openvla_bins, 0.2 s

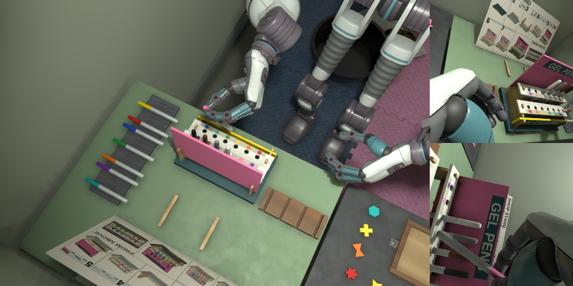R -4 -80 1002, -89 40 21, 26 83 -49, 6, tips 22 44 153, 29 70 154, 6 70 154. L 317 12 1051, -65 -38 66, 51 -86 0, 40, tips 21 -28 153, 30 -88 155, 6 -88 154. Camera 1147, -1 -37 -93

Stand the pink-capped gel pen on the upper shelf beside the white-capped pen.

148 144 116 128 99 128 0 128 128 128 128 128 128 128 128 128 128 128 128 128 128 128 86 128 128 128 128 128 128 128 128 128
